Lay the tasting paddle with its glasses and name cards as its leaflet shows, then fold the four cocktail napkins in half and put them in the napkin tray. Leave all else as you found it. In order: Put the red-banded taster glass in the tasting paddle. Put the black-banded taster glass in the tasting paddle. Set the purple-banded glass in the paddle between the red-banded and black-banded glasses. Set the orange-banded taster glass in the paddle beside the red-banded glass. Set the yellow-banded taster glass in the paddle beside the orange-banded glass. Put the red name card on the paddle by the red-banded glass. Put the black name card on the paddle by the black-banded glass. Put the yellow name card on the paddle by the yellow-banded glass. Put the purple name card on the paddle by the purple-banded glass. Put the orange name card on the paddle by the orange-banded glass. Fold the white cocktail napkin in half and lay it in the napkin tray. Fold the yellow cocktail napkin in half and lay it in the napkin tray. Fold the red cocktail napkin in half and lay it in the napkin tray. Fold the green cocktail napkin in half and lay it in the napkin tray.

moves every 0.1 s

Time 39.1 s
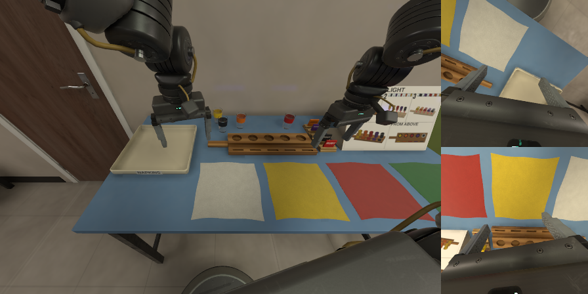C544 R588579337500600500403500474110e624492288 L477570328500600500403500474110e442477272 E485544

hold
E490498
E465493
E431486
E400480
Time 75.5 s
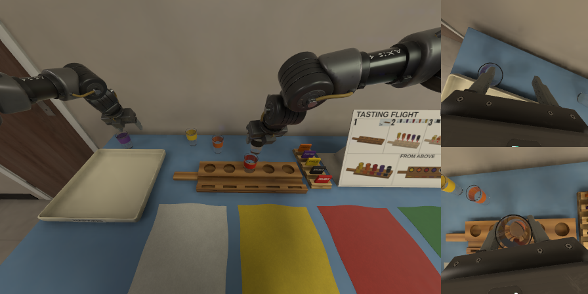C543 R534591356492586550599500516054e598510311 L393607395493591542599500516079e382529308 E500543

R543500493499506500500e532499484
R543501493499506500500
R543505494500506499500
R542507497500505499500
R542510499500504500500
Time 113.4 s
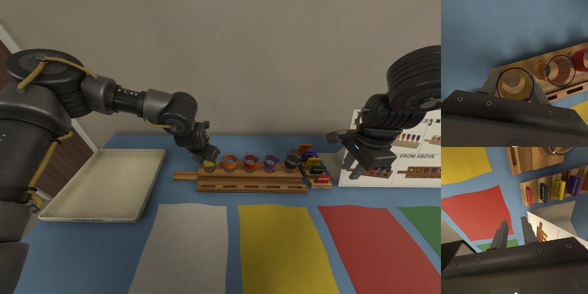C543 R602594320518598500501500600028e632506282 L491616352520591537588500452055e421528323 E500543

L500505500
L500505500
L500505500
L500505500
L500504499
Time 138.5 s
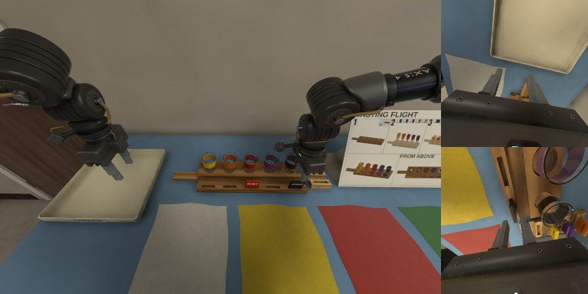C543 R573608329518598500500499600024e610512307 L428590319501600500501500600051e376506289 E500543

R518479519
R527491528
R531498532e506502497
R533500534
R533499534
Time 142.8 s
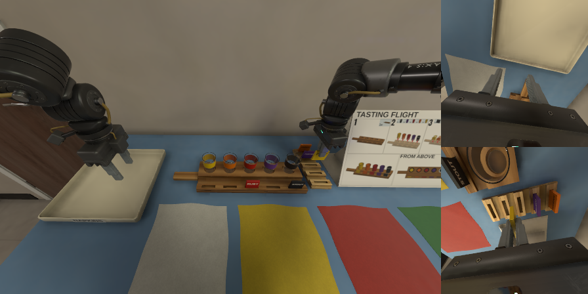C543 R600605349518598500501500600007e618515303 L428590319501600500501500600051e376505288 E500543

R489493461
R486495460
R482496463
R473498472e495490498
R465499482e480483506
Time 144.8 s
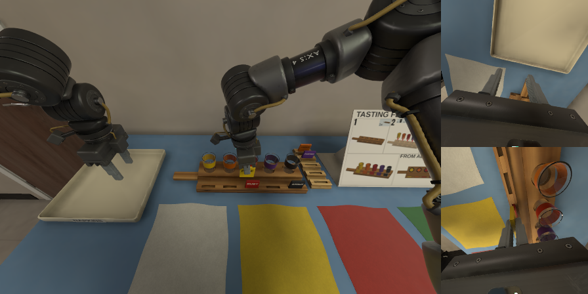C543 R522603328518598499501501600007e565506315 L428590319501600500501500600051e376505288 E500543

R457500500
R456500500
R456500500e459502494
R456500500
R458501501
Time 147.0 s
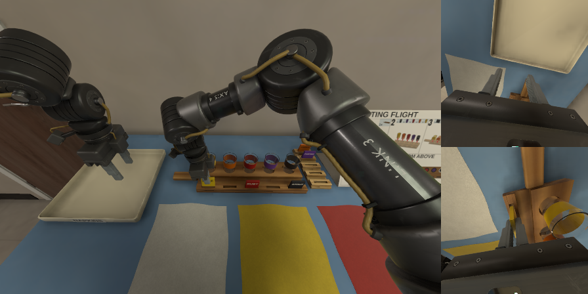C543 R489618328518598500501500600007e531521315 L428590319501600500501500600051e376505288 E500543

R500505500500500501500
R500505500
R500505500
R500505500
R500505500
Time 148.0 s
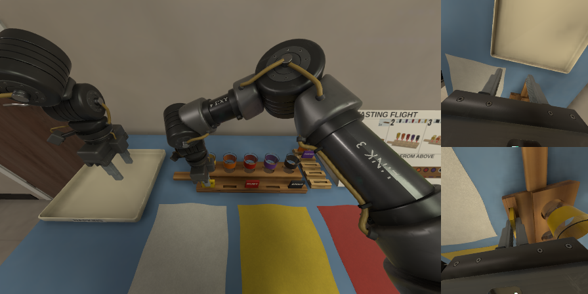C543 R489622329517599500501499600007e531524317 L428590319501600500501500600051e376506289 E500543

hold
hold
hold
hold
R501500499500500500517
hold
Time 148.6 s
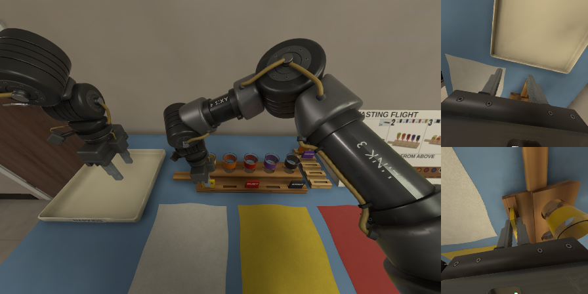C543 R489622328517599500501500600018e531524316 L428590319501600500501500600051e376505288 E500543

hold
hold
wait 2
R499489500
R499477500
R499464500500500499500
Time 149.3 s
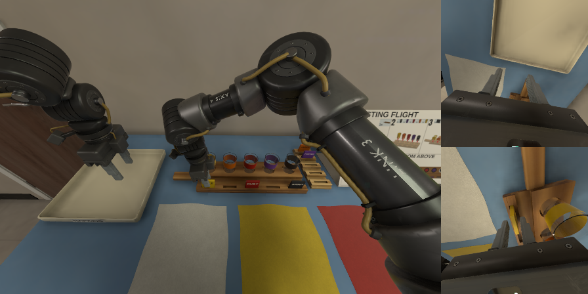C543 R489618328517599500501500600024e532521315 L428590319501600500501500600051e376505288 E500543

R500458500
R509463504
R520474508
R534487512
R543496514
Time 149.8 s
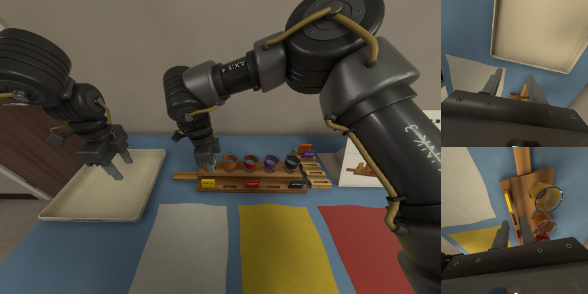C543 R497602331518598500501500600024e540510313 L428590319501600500501500600051e376506288 E500543

R546500515
R546500516
R546500516
R546500516
R547500515
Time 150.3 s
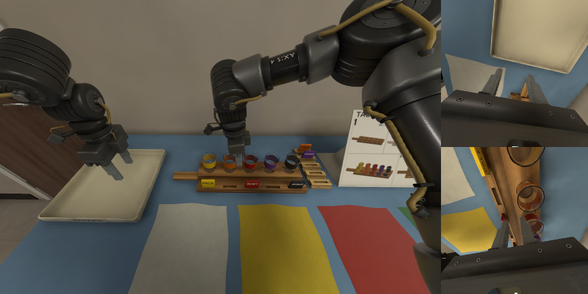C543 R520602340518598500501500600024e560509317 L428590319501600500501500600051e376506288 E500543

R547499515
R547499516
R546499516e532497496
R546500516e530497495
R546499516
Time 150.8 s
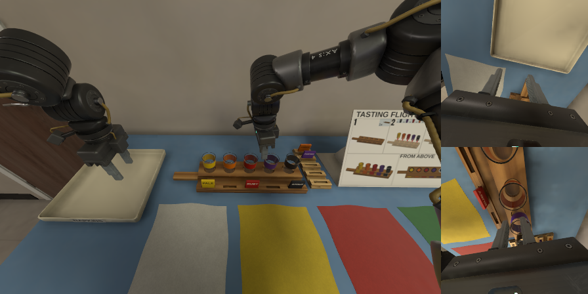C543 R544602348518598500501500600024e578508315 L428590319501600500501500600051e376506288 E500543

R546500516
R546500516
R546500516
R546499515
R545499515
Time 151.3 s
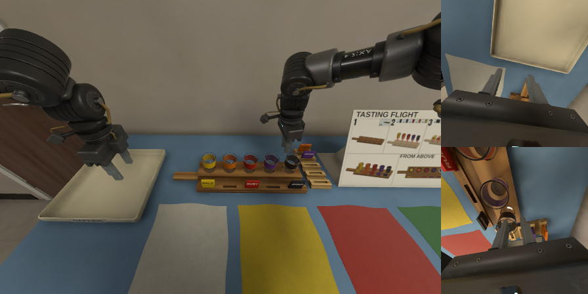C543 R568602356517598500501500600024e593509313 L428590319501600500501500600051e376506288 E500543

R546499516
R546500516
R546500516
R544501515e515510499
R541504514e514513501
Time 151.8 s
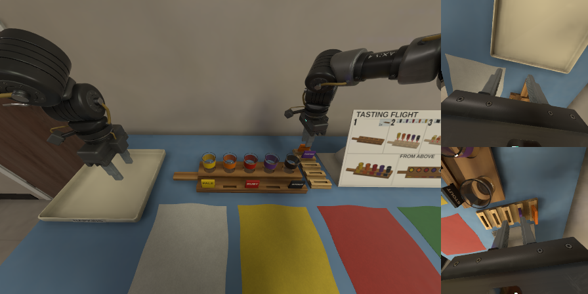C543 R592602364517598500501500600024e602512311 L428590319501600500501500600051e376506288 E500543

R529514509
R516522505
R505523502
R501519501
R500511500
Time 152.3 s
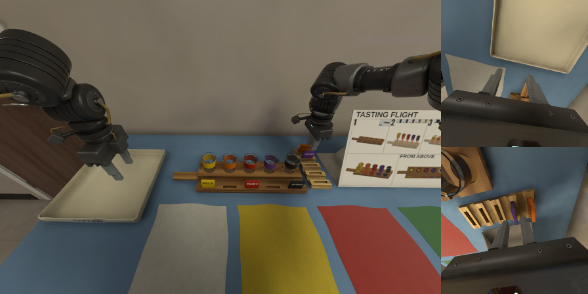C543 R600610367518598500501500600024e606520312 L428590319501600500501500600051e376506288 E500543

R500504499e503506501
hold
hold
hold
R501509501
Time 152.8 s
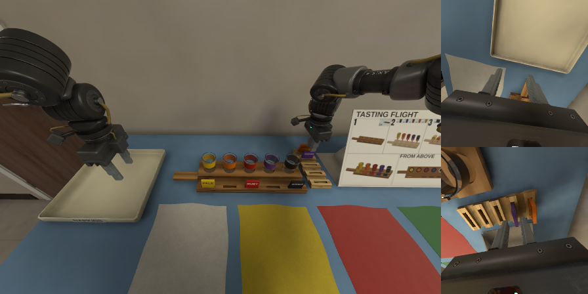C543 R600612367518598500501500600024e607521313 L428590319501600500501500600051e376505288 E500543

R502519501
R504524500499501500500
R504522500e506520504
R502514500e507517502
Re504507500
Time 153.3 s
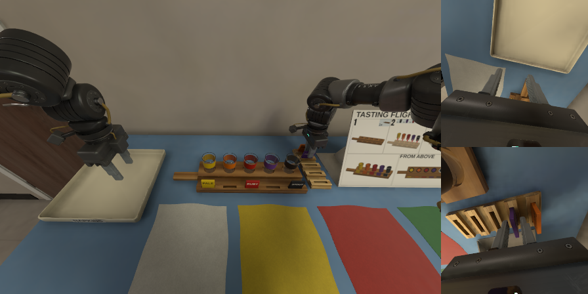C543 R602622367518598499502501600024e608529315 L428590319501600500501500600051e376506288 E500543

hold
hold
hold
R501500501500500501493
hold
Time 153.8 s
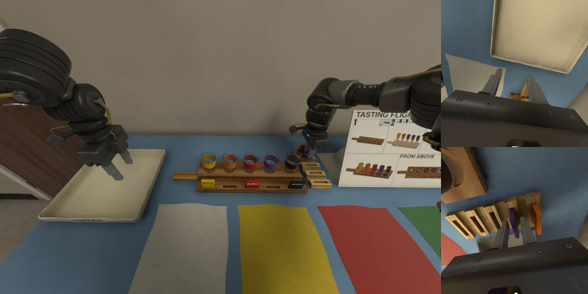C543 R602622367518598499502500600024e609529315 L428590319501600500501500600051e376506288 E500543

R500500500500500500500
R499500499500500499493
hold
R500500500500500500497
hold
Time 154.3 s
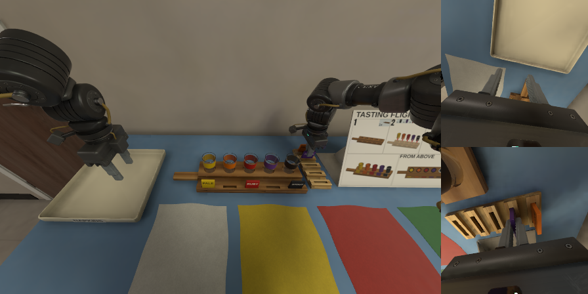C543 R602622367518598499502500600007e608529315 L428590319501600500501500600051e376506288 E500543

R501500500500500500497
hold
hold
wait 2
R500490500
R500478500500499501500
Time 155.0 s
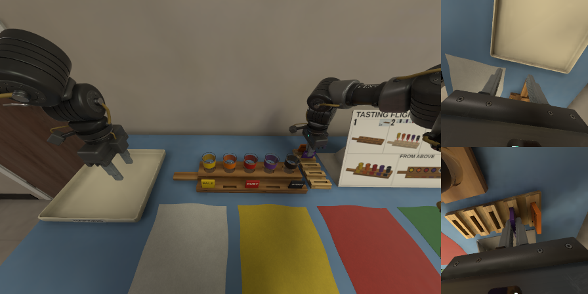C543 R602622367518598499502501600007e608528315 L428590319501600500501500600051e376506288 E500543

R499466499501499501500
R499462496
R497469485
R496481473
R495490463
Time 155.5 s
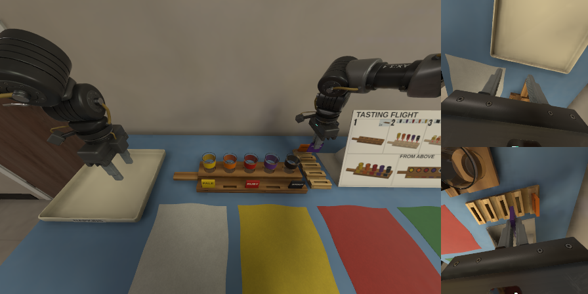C543 R601606363517599500501499600007e613518308 L428590319501600500501500600051e376506288 E500543

R493495458
R493496455e522490478
R492497455e516484478
R490497457e511485481
R486498459e509490485
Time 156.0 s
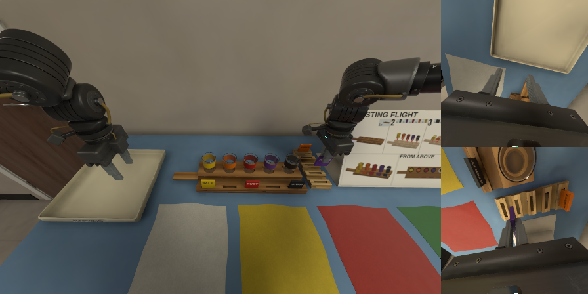C543 R597603340517599501501499600007e623512297 L428590319501600500501500600051e376506288 E500543

R477499469
R467499479
R459500486
R456500489
R455500493
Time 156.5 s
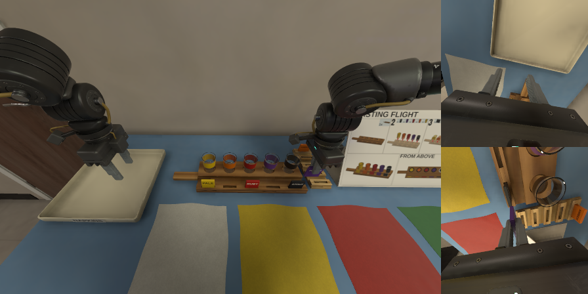C543 R580603328517598500501499600007e616509300 L428590319501600500501500600051e376505288 E500543

R455500496e464492518
R455500498
R456500500
R461506500
R469513500
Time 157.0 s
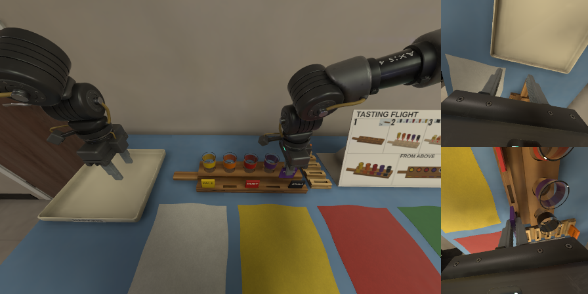C543 R557603327517598500501500600007e597507310 L428590319501600500501500600051e376505288 E500543

R483523500
R494528501
R500527500
R500520500
R500511500
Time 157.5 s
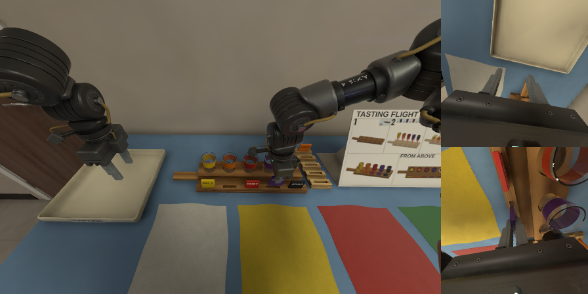C543 R553616327517599500501500600007e592515316 L428590319500600500501500600051e376505288 E500543

R500503500
hold
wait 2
R500500500
R499501500
R498503500e496499501
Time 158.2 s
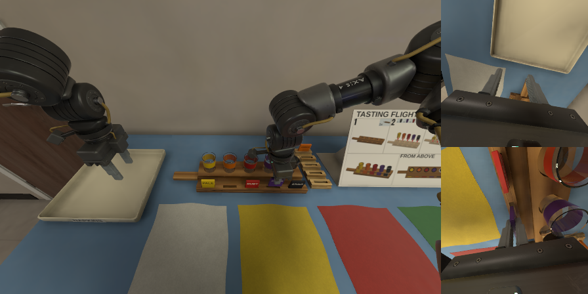C543 R553617328517599500501500600007e592516317 L428590319501600500501500600051e376505288 E500543

R498504500
R499504500
R499504500
R500505500
R500505500
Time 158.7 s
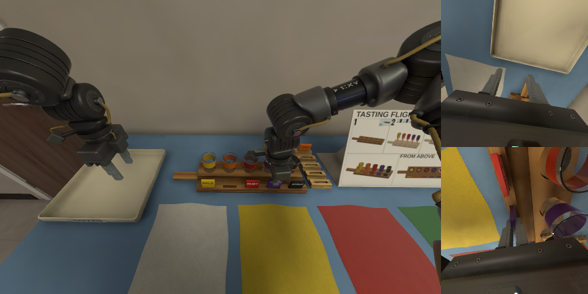C543 R552619328517599500501500600007e590517318 L428590319501600500501500600051e376505288 E500543

R500505500
R500504500
R500505499
R500505499
R500505500
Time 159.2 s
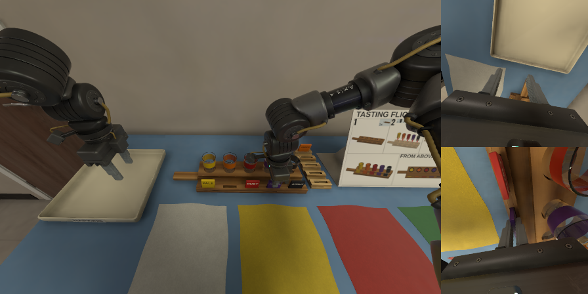C543 R552622327517599500501500600007e590519319 L428590319501600500501500600051e376505288 E500543

R500504500
R500500500
hold
hold
hold
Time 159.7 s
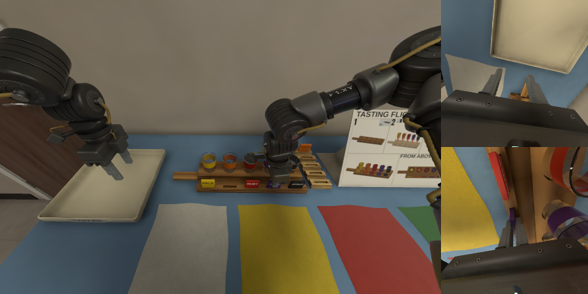C543 R552622327517599500501500600007e590519318 L428590319501600500501500600051e376505288 E500543

hold
hold
R500500500500500500517
hold
hold
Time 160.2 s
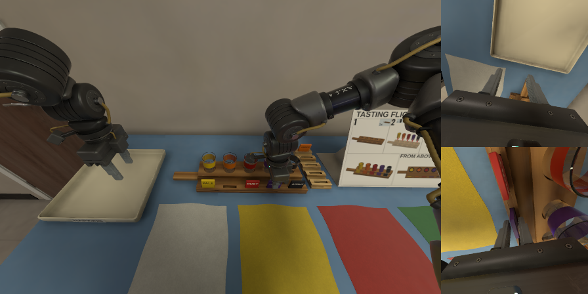C543 R552622328517599500501500600024e590519319 L428590319501600500501500600051e376505288 E500543

hold
hold
hold
R500489500
R499476500
R498462500
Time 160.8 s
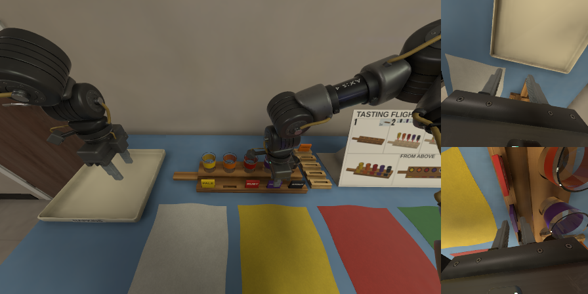C543 R552615327517599500501500600024e590516317 L428590319501600500501500600051e376505288 E500543

R500456501
R508463509
R517476519499500499500
R527490528
R533497534e514500495
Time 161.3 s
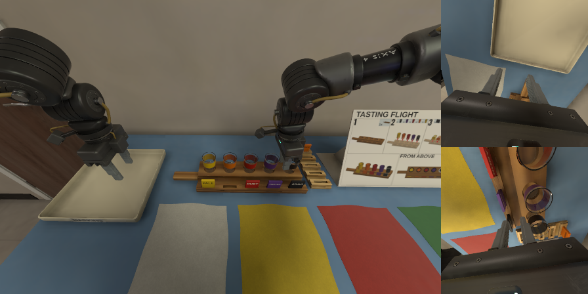C543 R559602336517598499501501600024e596507311 L428590319501600500501500600051e376505288 E500543

R535500535
R535499536
R535500536
R536500536
R536501536
